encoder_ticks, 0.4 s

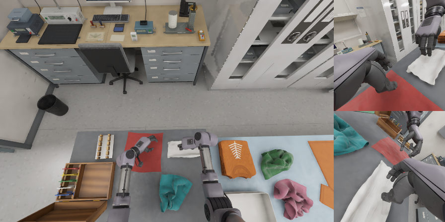R joints -1 -4 84 33 -84 -94, 349 -139 865, 0 0 -100, 0 100 0, 43, tips 15 18 124, 23 76 125, 5 76 125, -11 40 66, -27 37 59. L joints -13 -4 92 54 -48 -51, 373 81 889, 8 -47 -88, -86 42 -30, 43, tips 15 -18 124, 23 -76 125, 5 -76 125, -11 -40 66, -27 -37 59. Torso joints 687. Base. Camera 220 -2 1777, 41 -1 -91, -3 -100 0
2037,1999,3002,2421,1095,981,43,15,18,124,23,76,125,5,76,125,-11,40,66,-27,37,59,1896,1998,3091,2658,1505,1470,43,15,-18,124,23,-76,125,5,-76,125,-11,-40,66,-27,-37,59,687,0,0,2048

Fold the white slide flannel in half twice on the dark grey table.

2039,2000,2990,2424,1103,976,43,15,17,124,23,76,125,5,75,125,-11,40,66,-27,37,59,1896,1999,3091,2657,1505,1470,43,15,-18,124,24,-76,125,5,-76,125,-12,-40,65,-27,-37,59,687,0,-1,2048
